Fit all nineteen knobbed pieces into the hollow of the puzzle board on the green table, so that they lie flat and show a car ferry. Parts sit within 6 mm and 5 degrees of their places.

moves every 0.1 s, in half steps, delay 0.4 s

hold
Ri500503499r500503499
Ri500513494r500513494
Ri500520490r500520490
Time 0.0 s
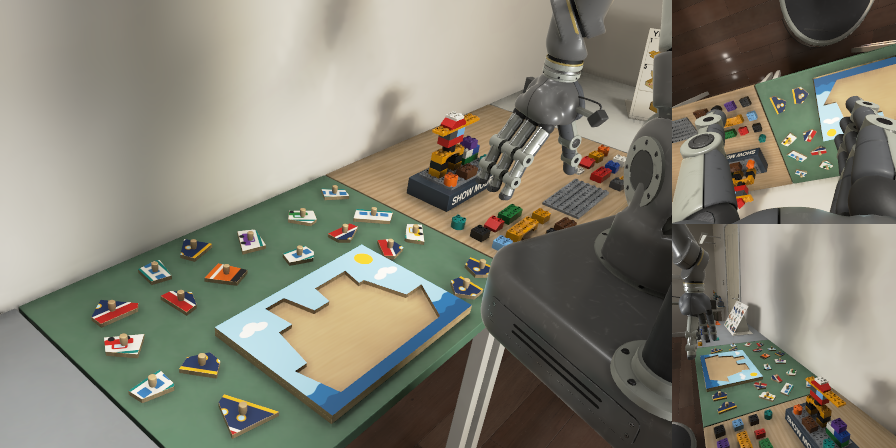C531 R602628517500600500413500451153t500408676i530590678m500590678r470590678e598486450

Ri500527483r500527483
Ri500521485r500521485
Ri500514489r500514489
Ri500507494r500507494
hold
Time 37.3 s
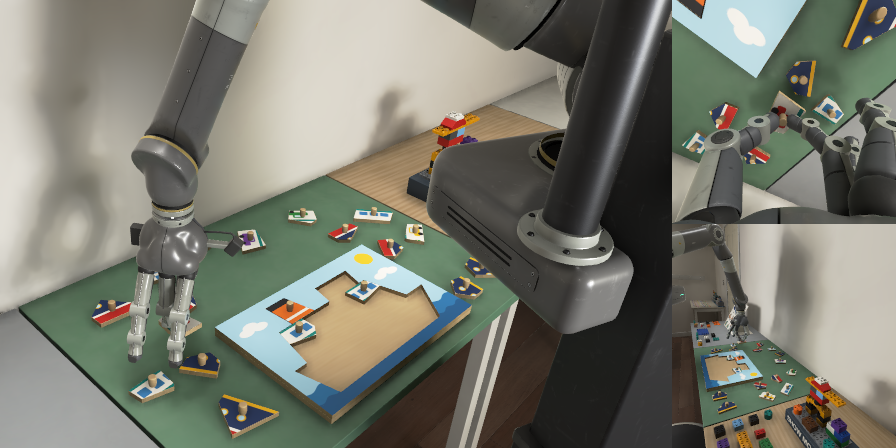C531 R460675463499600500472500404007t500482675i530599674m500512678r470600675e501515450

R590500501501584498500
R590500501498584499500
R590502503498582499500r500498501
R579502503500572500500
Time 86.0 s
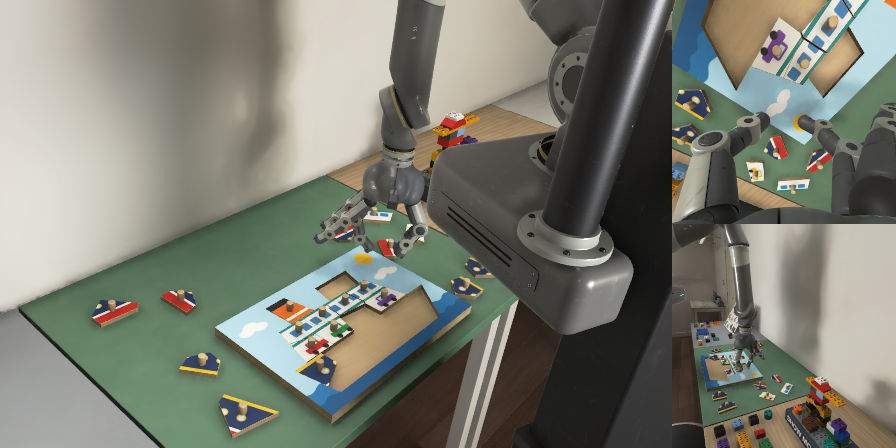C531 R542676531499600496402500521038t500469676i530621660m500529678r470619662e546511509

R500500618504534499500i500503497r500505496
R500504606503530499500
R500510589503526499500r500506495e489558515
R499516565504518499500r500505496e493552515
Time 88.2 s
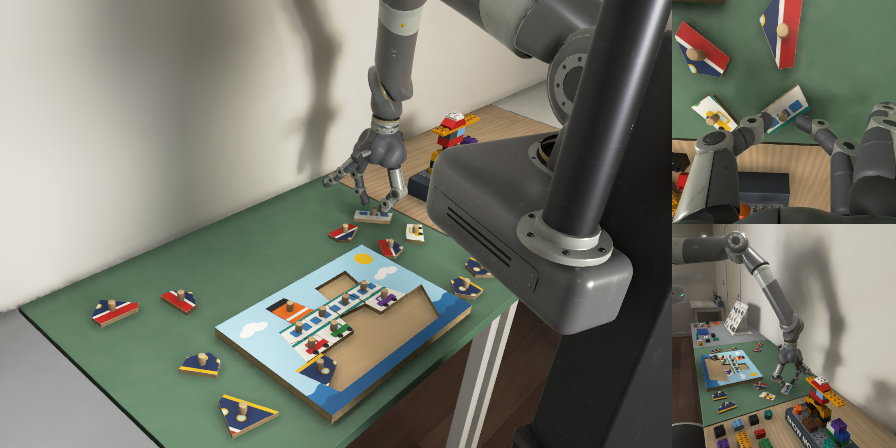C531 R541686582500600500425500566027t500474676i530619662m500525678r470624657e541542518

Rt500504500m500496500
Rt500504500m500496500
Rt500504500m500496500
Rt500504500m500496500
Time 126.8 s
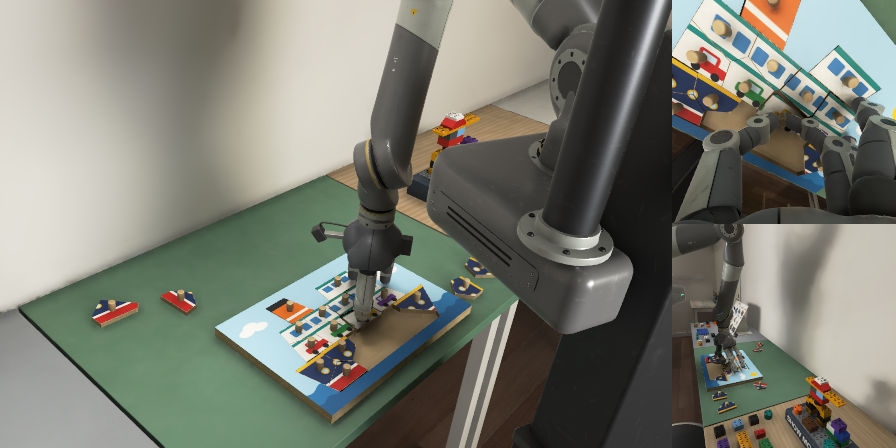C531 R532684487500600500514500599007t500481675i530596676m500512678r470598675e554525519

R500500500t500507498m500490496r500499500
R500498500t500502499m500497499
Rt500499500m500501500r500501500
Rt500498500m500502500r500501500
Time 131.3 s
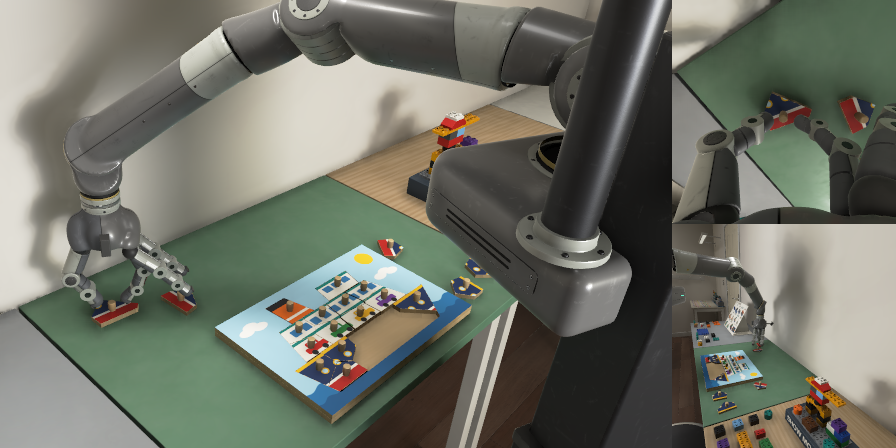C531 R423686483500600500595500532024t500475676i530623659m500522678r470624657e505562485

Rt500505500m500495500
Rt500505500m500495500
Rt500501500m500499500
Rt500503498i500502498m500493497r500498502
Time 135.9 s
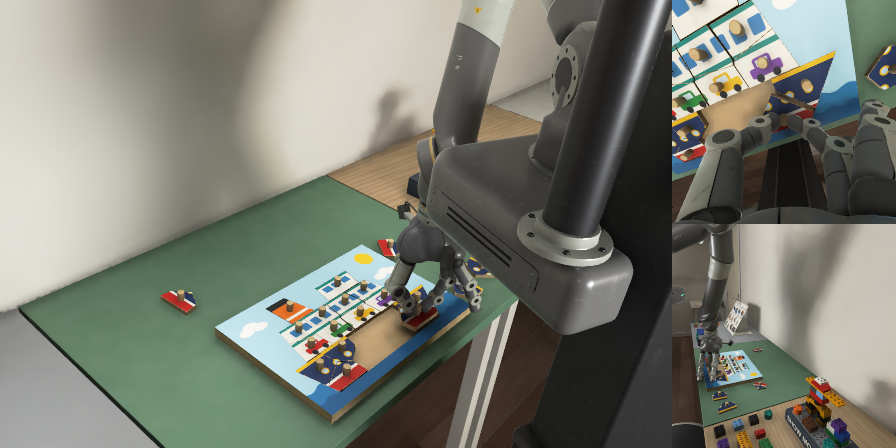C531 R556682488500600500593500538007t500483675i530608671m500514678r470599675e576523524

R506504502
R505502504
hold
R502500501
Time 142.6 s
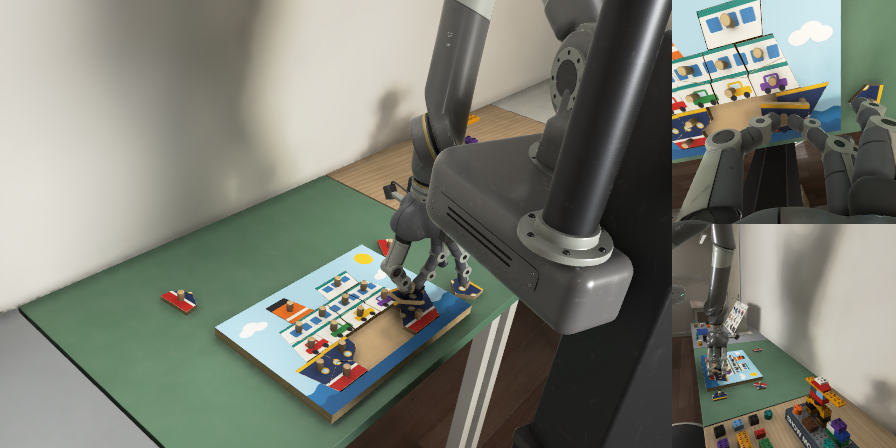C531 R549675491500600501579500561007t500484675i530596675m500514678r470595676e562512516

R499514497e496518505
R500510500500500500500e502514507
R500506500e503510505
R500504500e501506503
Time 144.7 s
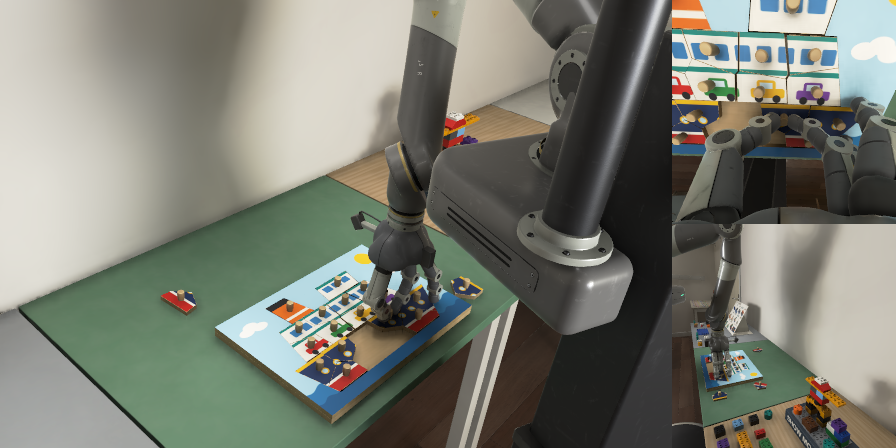C531 R544685487500600500568501574007t500484675i530595676m500514678r470594676e555522518

Rt500499500m500501500
Rt500498500m500502500
Rt500497500m500503500
R500498500t500496500m500504500
R500492500t500488500i500514493m500512500r500513493
R502484501i500517491m500512500r500522488
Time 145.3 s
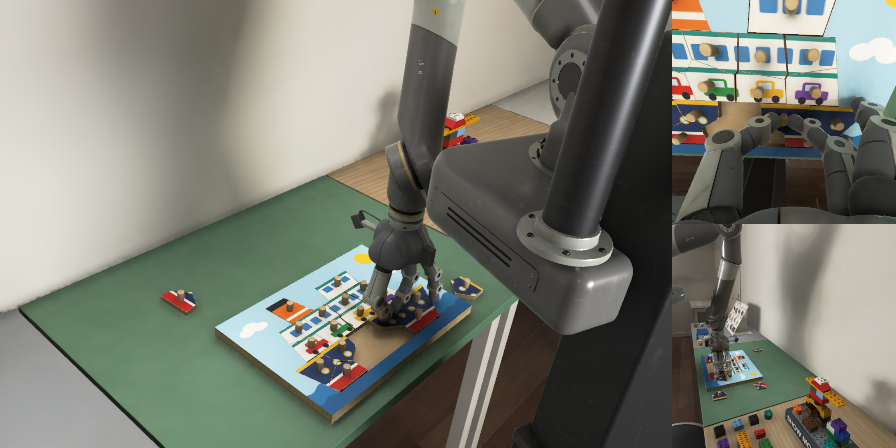C531 R544684487500600500568500574010t500482676i530595676m500516678r470594676e555522518

R501474509500502500500t500491500i500516490
R501468522500508500500i500516489r500513492
R504470544500514500500i500513490r500510492
R506478563500520500500i500509493r500509493
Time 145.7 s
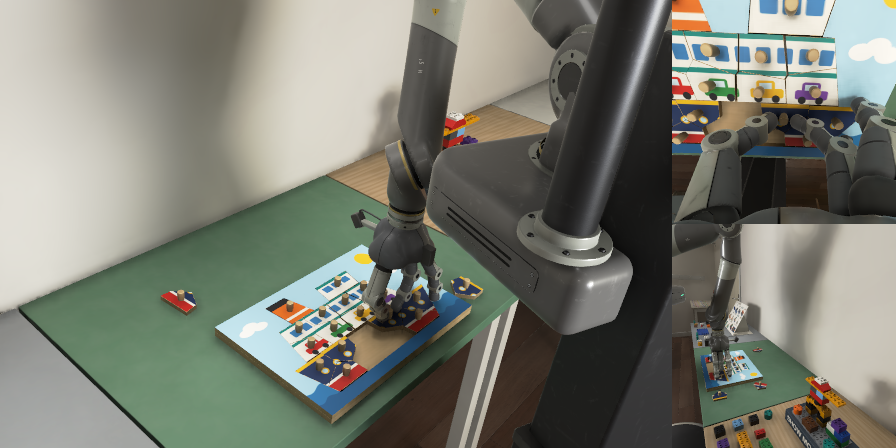C531 R544683487500600500568500574025t500475676i530603673m500523678r470601673e555520517

R506488589500528500500i500503497
R509496606501534498500i500504496
R509500613501536498500
R508500614500536500500i500505496
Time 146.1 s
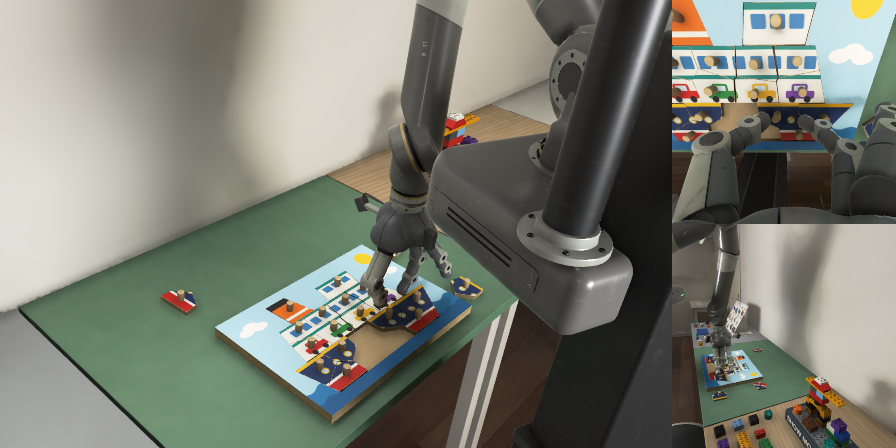C531 R545677494499600500573500568038t500469676i530622660m500529678r470620661e557510513

R510498615500536500500
R511500613500536500500i500503497
R507504599501532498500
R506510582503526499500
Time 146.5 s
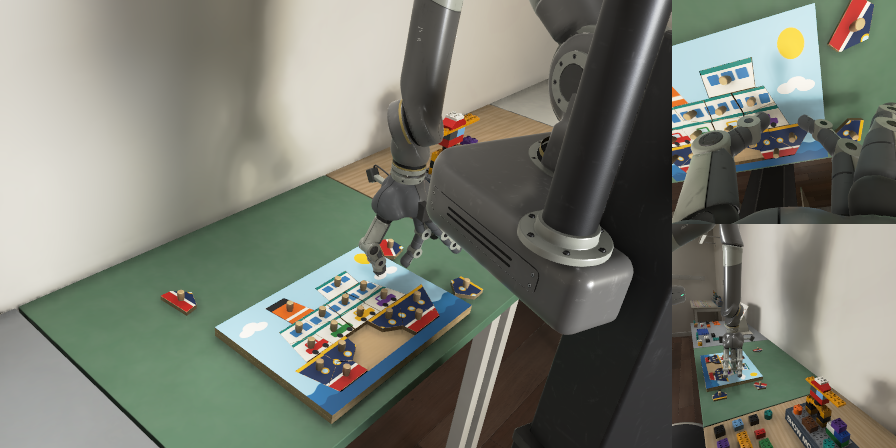C531 R546676518500600500588500547038t500469676i530621660m500530678r470625657e550509509

R506516559502520501500
R506520540500514500500
R502518524501508498500
R500516513
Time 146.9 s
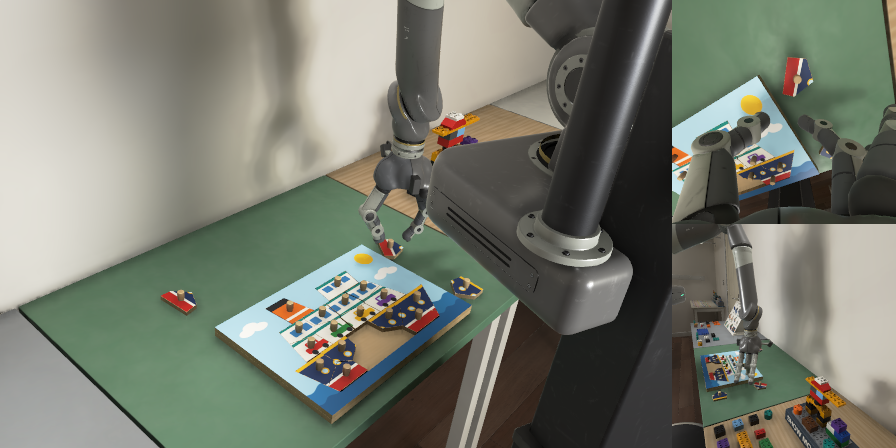C531 R548676541500600499597500523038t500469676i530625657m500530678r470625657e539516507

R501510504502502501500
R502504501
hold
hold
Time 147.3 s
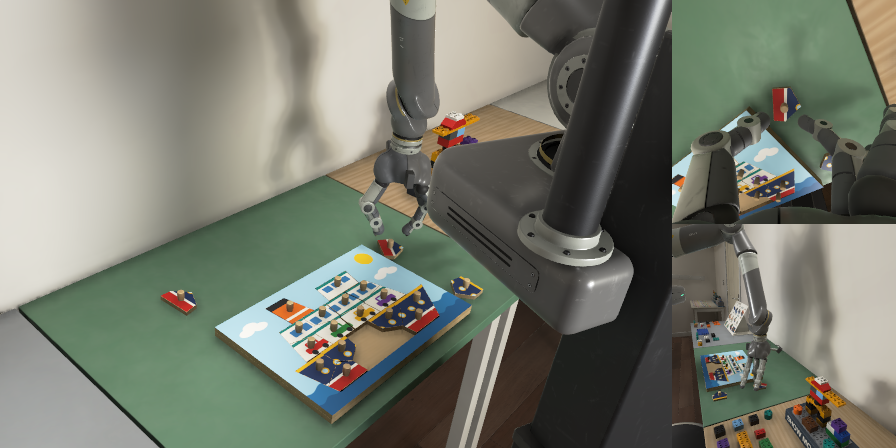C531 R549680549500600499599500513038t500469676i530625657m500530678r470625657e537523509

R498500499
hold
R500502500t500504500m500495500
R500512500t500505500
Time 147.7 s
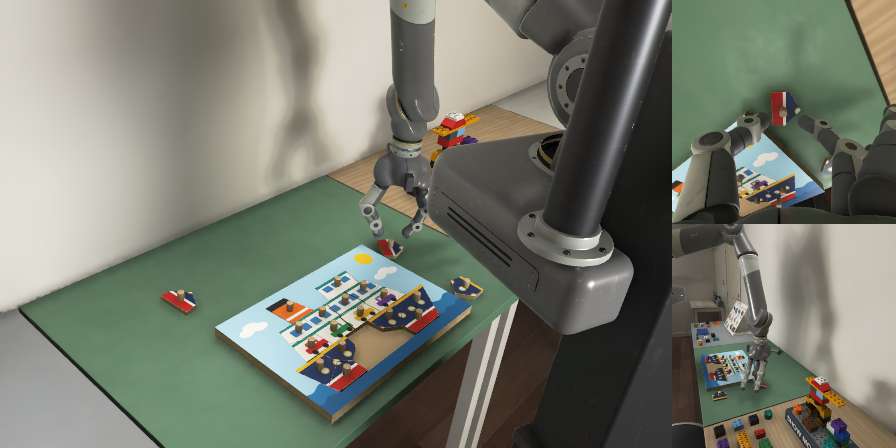C531 R549681549500600500599500513038t500469676i530625657m500530678r470625657e538523509

R500520500t500505500m500494500
R500522500t500505500m500494500
R500520500t500505500m500494500
R502516501t500505500m500494500
R502510501t500505500m500494500
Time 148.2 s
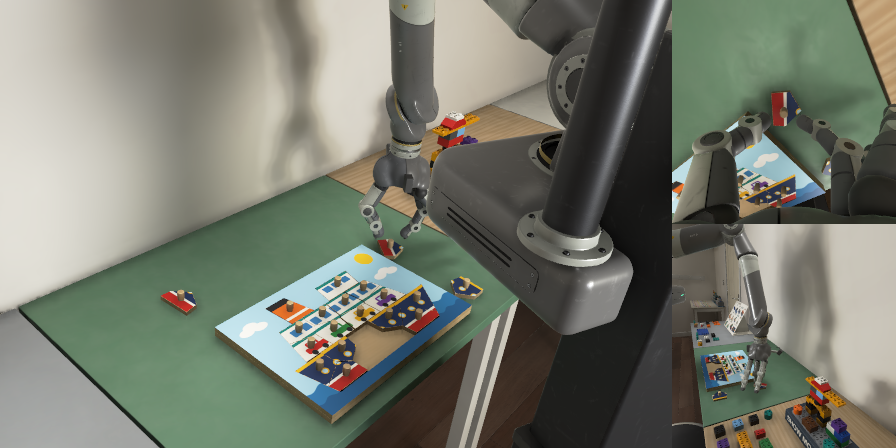C531 R549683549500600500599500513031t500472676i530625657m500526678r470625657e538525510

R500504500t500505500m500494500
Rt500505500m500494500
R500500500t500505500m500494500
Rt500501500m500498499
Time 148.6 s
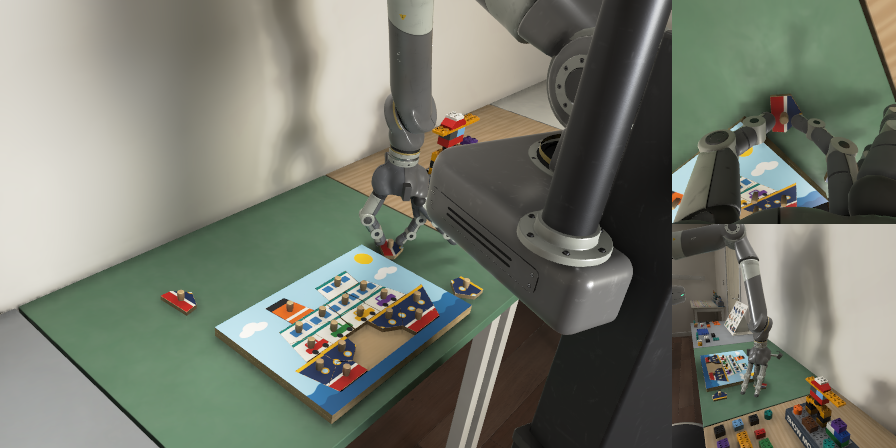C531 R549687549500600500599500513018t500477676i530625657m500519678r470625657e538528512

Rt500503499i500498502m500493497r500499501
Rt500507497i500493506m500488494r500495504
R500494500t500509496i500493506m500485493r500491508
R500486500500498500500i500492506
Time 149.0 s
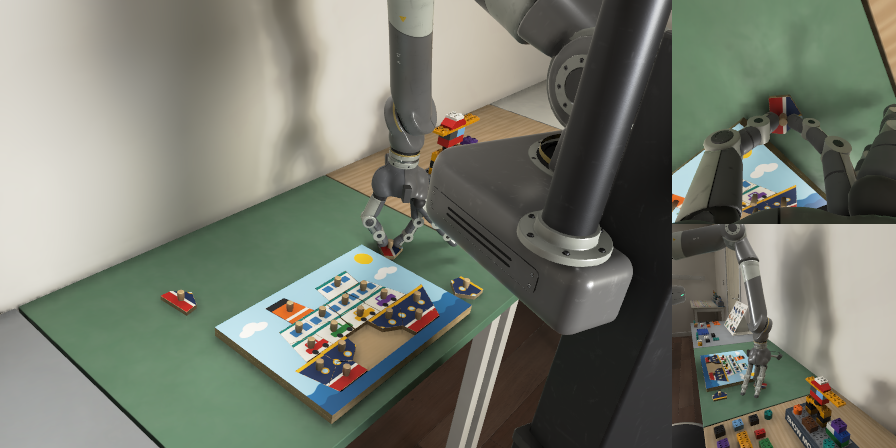C531 R549688549500600500599500513010t500481676i530625657m500514679r470625657e538528512

R498476493500494500500t500509496i500492506m500485494r500492506
R498468480500486500500i500492506r500492506
R494462460500472500500t500509497i500492505r500492505
R490462442500458500500i500492505r500493505
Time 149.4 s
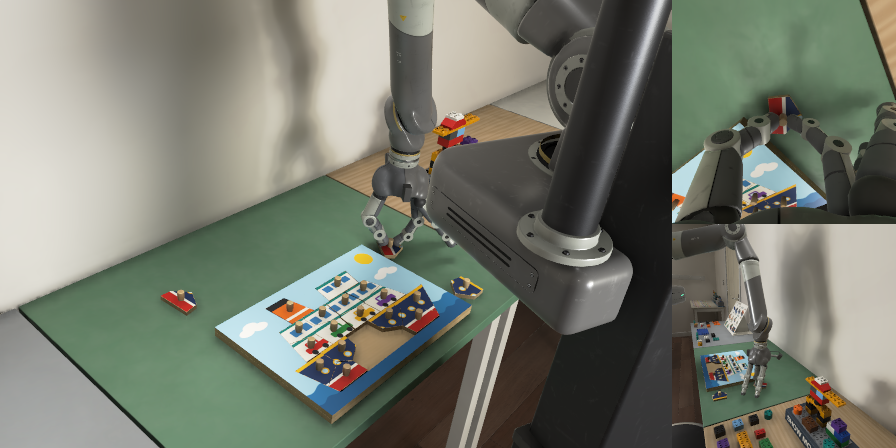C531 R549686550500600500599500513007t500482675i530618663m500513678r470617663e538526511

R487468420500442500500i500492505r500495503
R485476400498428499500i500492505r500496503
R482486391498420499500i500492504r500499500
R481494386500416500500
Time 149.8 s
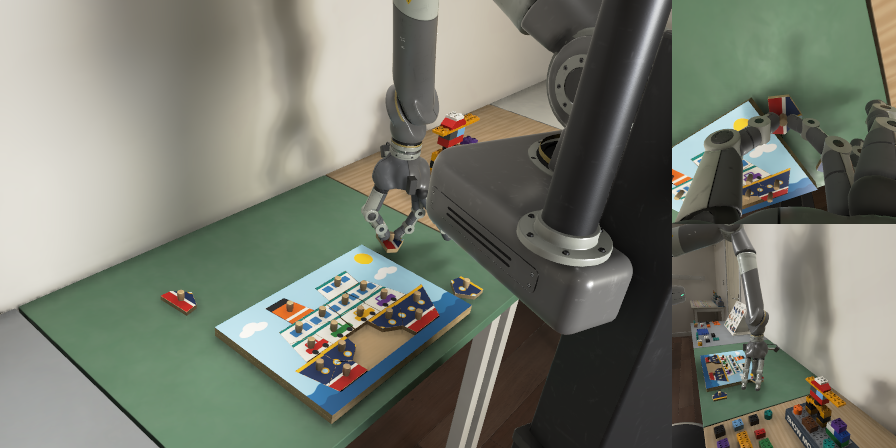C531 R548678541500600501594500533007t500482675i530608669m500513678r470608670e541516508

R480498384500416500500i500496502r500502499
R481500382498416499500i500496502
R481500382498416499500
R480500384498416499500
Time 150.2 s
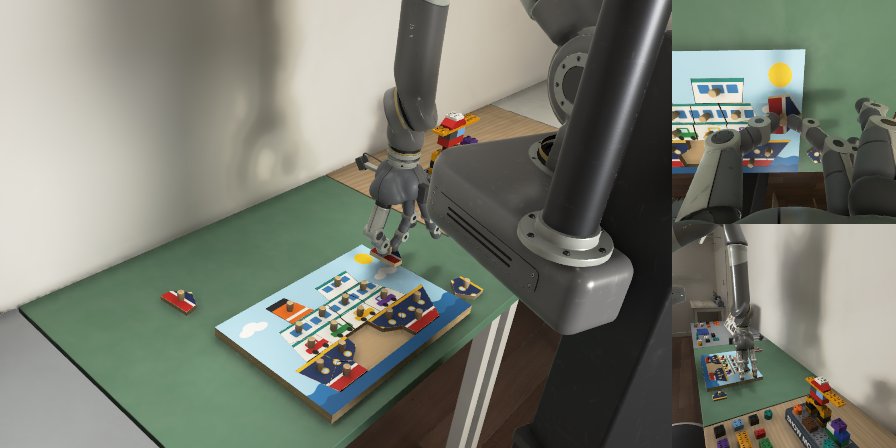C531 R544675518500600501559499581007t500482675i530598675m500513678r470603674e549507507

R482500384498416499500
R481502386498418499500
R484504398498428499500
R486506415498438499500
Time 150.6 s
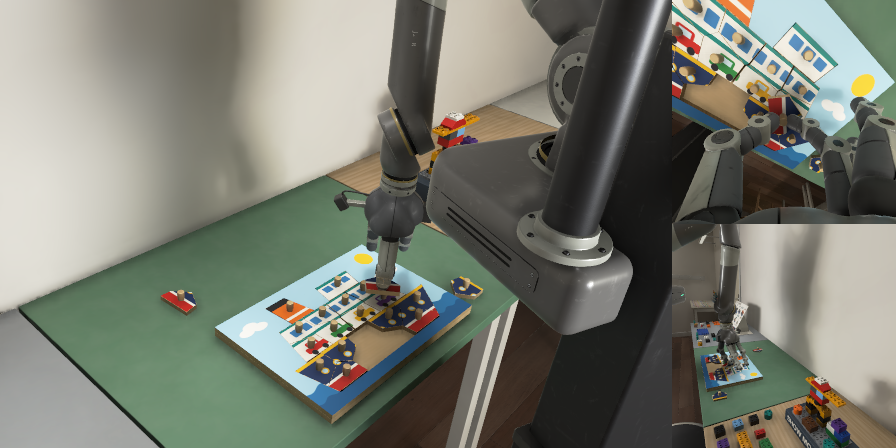C531 R540675492500600501497499600007t500482675i530595676m500513678r470606672e542507504

R491510438498454499500
R493514458499470502500
R496516475499482502500
R500516487498492499500
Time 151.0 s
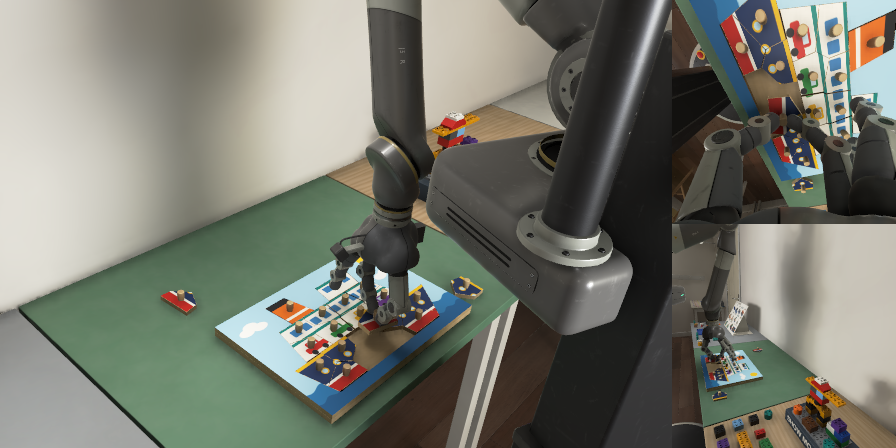C531 R536675469500600500443500582007t500482675i530595677m500513678r470606672e526511492

R499514496
R500512500500500500500
R499508502
hold
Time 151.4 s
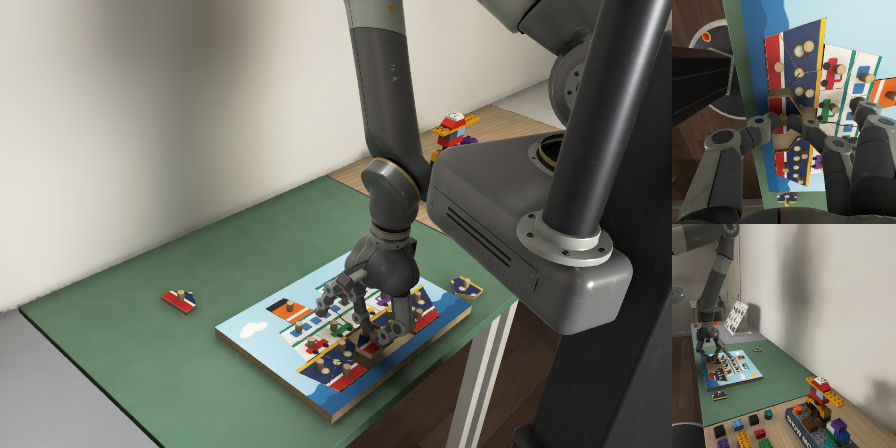C531 R535679463500600500430500572007t500482675i530595677m500513678r470606672e519515488

hold
hold
R500504500500502500500
R499508502500506500500
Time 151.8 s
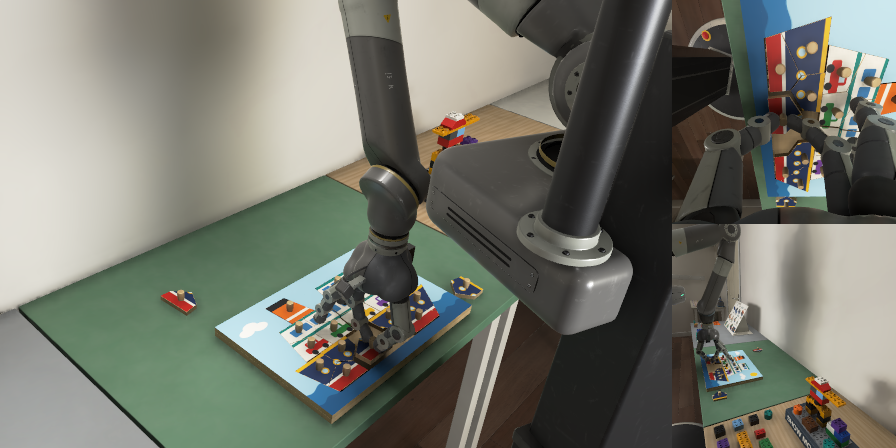C531 R535681463500600500430500572007t500482675i530595677m500513678r470606672e518518489

R501512503
R501512503
R500510500
R499510497
R497508495
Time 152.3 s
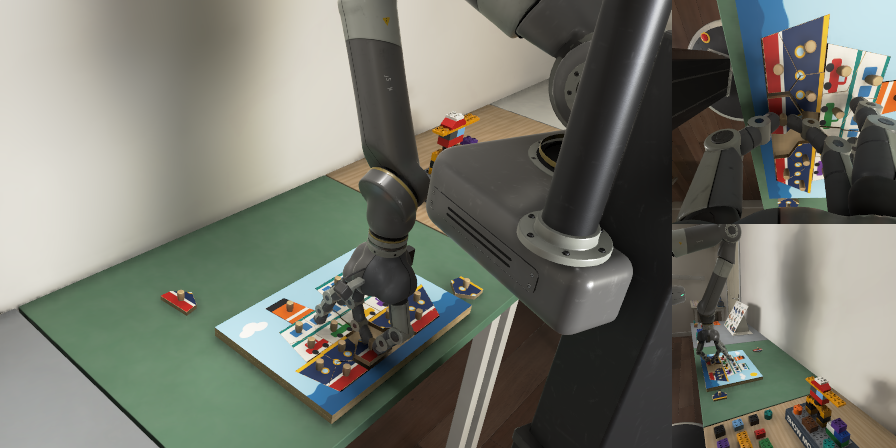C531 R535682463500600500432500574007t500482675i530595677m500513678r470606672e518519490

R498504493
hold
R501500496
hold
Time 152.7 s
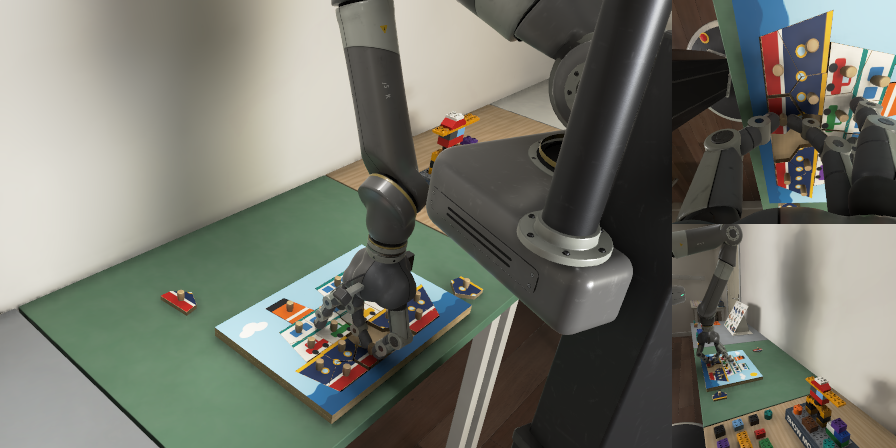C531 R535685463500600500432500573007t500482675i530595677m500513678r470606672e517522491

hold
hold
Rt500505498m500492497r500501499
R498498499t500499500m500499500r500501500
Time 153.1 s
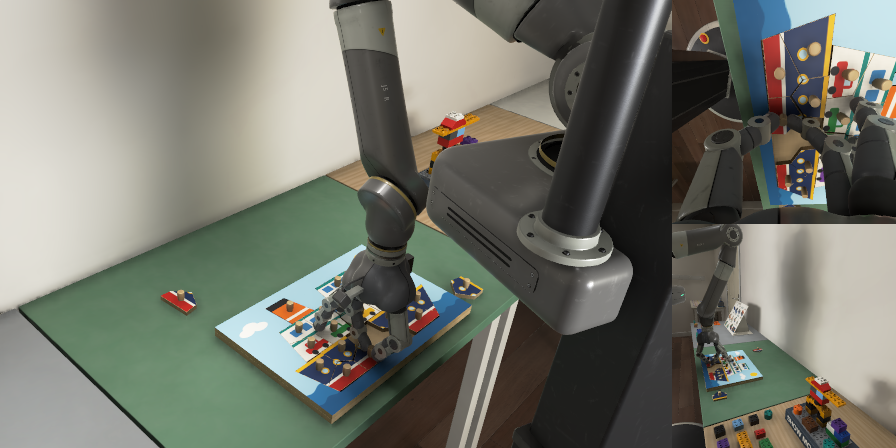C531 R535685462500600500432500573007t500483675i530595677m500513678r470606672e517523490

Rt500498500m500501500r500501500
Rt500497500m500502500
Rt500497500m500504500
R500498500t500492500i500509496m500510500r500505497
R502492501t500488500i500517491m500514500r500512491
R500482500t500491500i500517490r500509493
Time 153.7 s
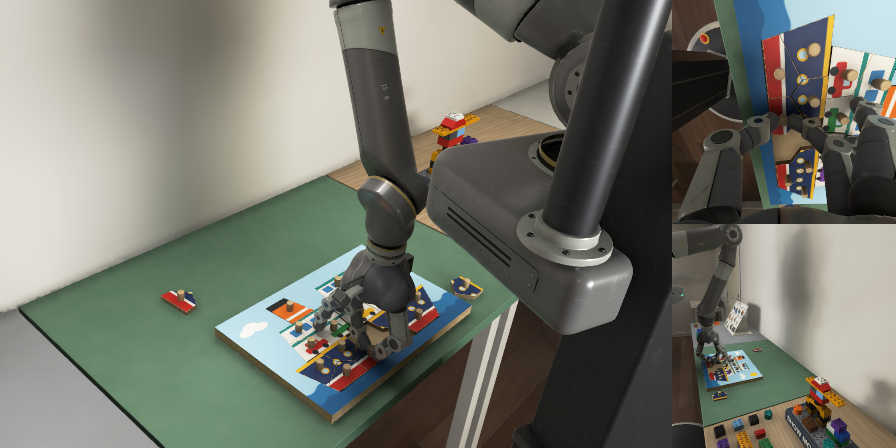C531 R534684462500600500432500573011t500481676i530595677m500515679r470606671e517522490

R491474503502504501500i500514490r500509493
R478468508500510500500i500512491r500510492
R461472514500520500500t500499500i500511491
R439478524500530500500i500508493r500505495
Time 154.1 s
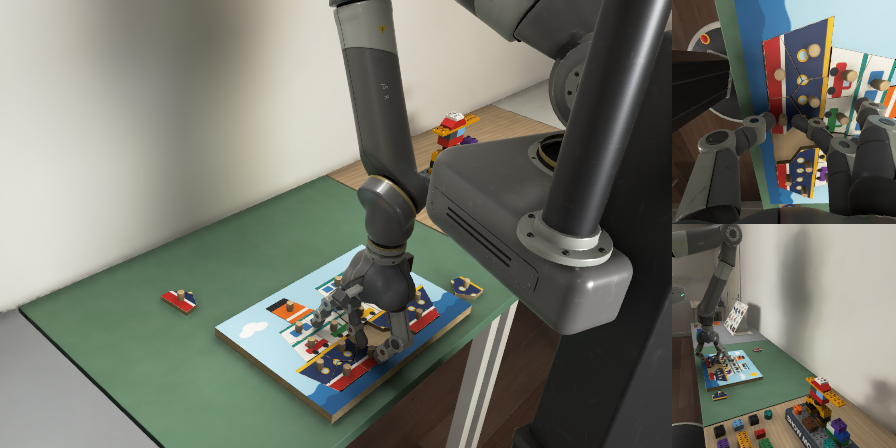C531 R534683462500600500432500573030t500472676i530606671m500525678r470613667e517520489

R415488533500540500500
R398496540500548500500r500502498
R391498542500552500500r500503497
R389498541500554500500i500501500r500503497
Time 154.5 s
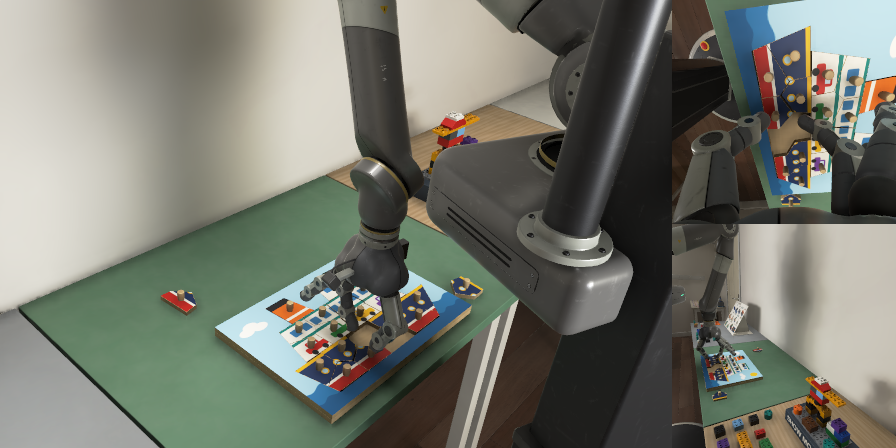C531 R528677464500600500441500581038t500469676i530621660m500529678r470623658e519511484

R390500539500552500500r500505496
R390500539500552500500r500503497
R389498541502552501500
R389498541502552501500r500505496
